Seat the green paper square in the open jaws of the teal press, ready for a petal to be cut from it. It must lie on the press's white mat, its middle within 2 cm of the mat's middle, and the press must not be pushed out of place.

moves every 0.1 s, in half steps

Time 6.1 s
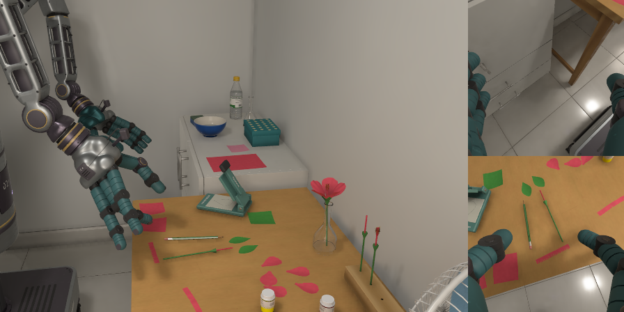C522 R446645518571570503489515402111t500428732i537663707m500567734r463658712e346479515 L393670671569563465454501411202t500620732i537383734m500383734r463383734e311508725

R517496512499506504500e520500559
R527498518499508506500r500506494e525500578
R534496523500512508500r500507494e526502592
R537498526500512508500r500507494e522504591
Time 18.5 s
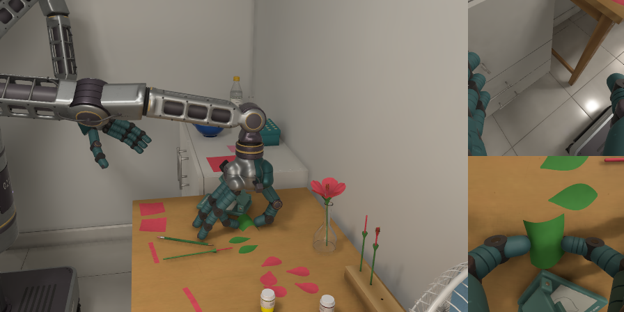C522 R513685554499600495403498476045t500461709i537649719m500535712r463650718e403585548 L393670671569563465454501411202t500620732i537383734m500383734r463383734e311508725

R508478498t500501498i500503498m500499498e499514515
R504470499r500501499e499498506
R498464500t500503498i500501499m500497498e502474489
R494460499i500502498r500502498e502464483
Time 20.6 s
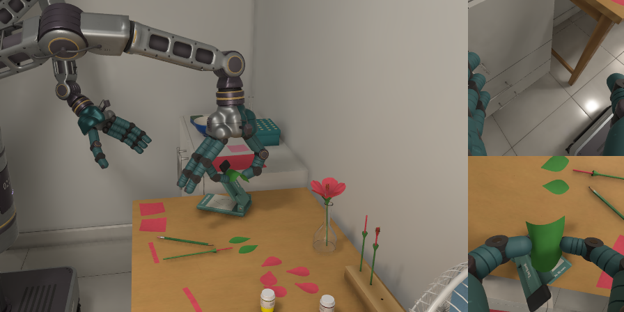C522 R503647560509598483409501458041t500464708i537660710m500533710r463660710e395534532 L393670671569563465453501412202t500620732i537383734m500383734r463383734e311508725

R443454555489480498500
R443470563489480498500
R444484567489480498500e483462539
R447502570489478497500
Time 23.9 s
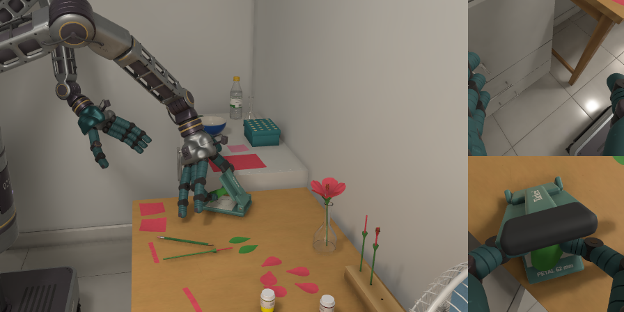C522 R492679589541587471445498416041t500464708i537660710m500533710r463660710e394532553 L393670672569563465454501411202t500620732i537383734m500383734r463383734e311508725

R500510498
R498504499
hold
hold
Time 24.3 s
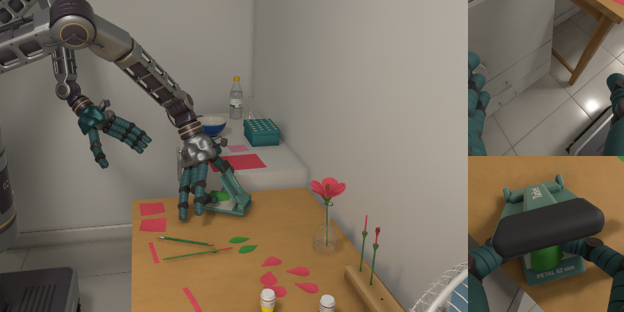C522 R492680589541587472445499416041t500464708i537660710m500533710r463660710e394533554 L393670672569563465454501411202t500620732i537383734m500383734r463383734e311508725

hold
R498494499t500500503m500501503r500501500
R496490499t500495514i500502498m500507513r500502498
R494488501t500487522i500504497m500512520r500503497
R494488501t500487519i500504497m500513519r500502497
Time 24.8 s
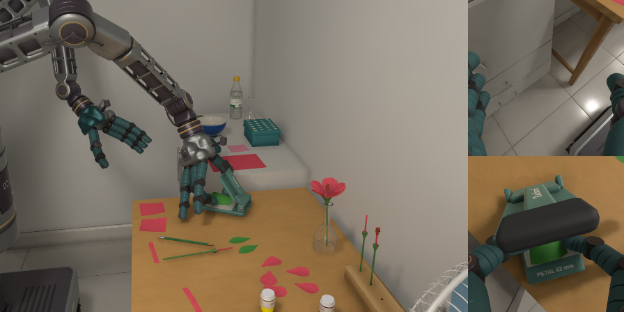C522 R492678590542586472445499416051t500461719i537662708m500540723r463658712e394531553 L393670672569563465454501411202t500620732i537383734m500383734r463383734e311508725

R492492502t500487513m500510512r500504496
R492500502t500487507m500510508r500504497
R492500502t500486504
R492500502t500491500m500503502
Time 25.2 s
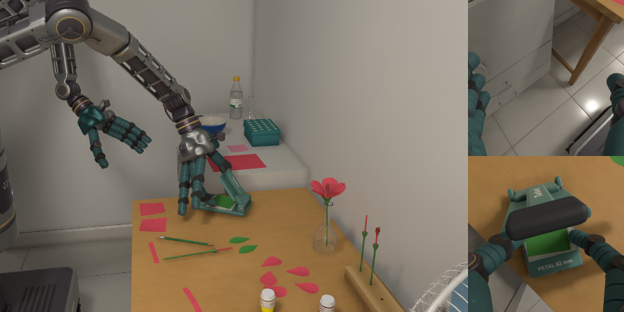C522 R491675590542586472445499416075t500446733i537664707m500550735r463658712e393529553 L393670671569563465454501411202t500620732i537383734m500383734r463383734e311508725

R491494504t500500498r500506494
R489488505t500500499m500505500r500506495
R487476505t500493501m500508499r500506494
R480466509t500487500m500512498
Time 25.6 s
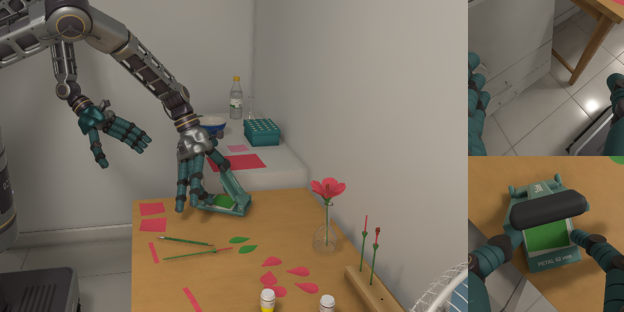C522 R489674591541586472445499416080t500445731i537664707m500554736r463660711e392527553 L393670672569563465454501411202t500620732i537383734m500383734r463383734e311508725

R469452516t500485501m500513499r500506495
R459440518t500489500m500509499r500506494
R455436517t500494500r500504496
R457436517r500501499
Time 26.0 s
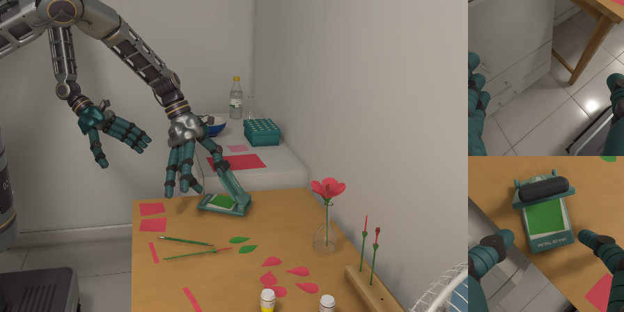C522 R481662595542586472446500416109t500430732i537664707m500567735r463665706e387517553 L393670672569563465453501411202t500620732i537383734m500383734r463383734e311508725

R463432515
R468432512
R479446507
R488466501
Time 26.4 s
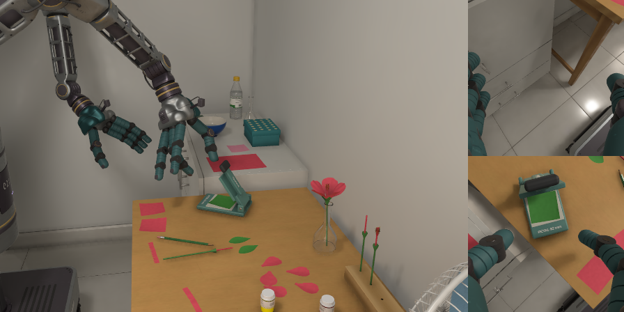C522 R474648599542586472446500416110t500430732i537664707m500568734r463665706e381508551 L393670672569563465453501411202t500620732i537383734m500383734r463383734e311508725

R496484499
R500494498
hold
hold
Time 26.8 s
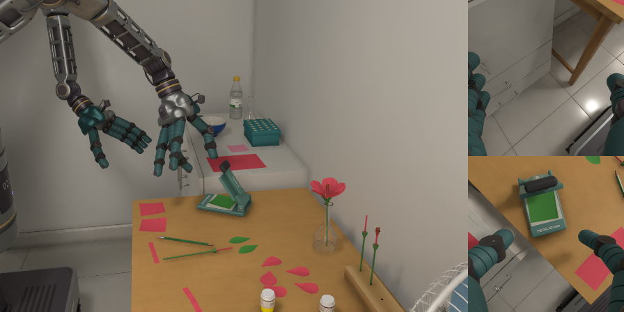C522 R474647599541587472445499416110t500430732i537664707m500568734r463665706e380507551 L393670672569563465454501411202t500620732i537383734m500383734r463383734e311508725

hold
hold
hold
hold
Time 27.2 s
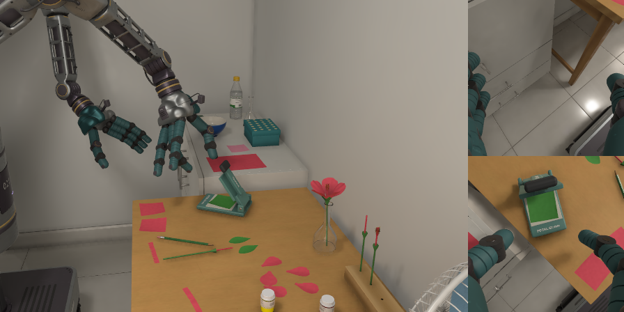C522 R474647599541587472445499416110t500430732i537664707m500568734r463665706e380507551 L393670672569563465454501411202t500620732i537383734m500383734r463383734e311508725

hold
hold
hold
hold
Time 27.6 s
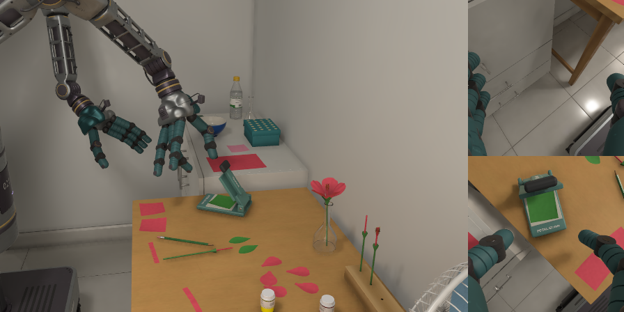C522 R474647599541587472445499416110t500430732i537664707m500568734r463665706e380507551 L393670672569563465454501411202t500620732i537383734m500383734r463383734e311508725

done
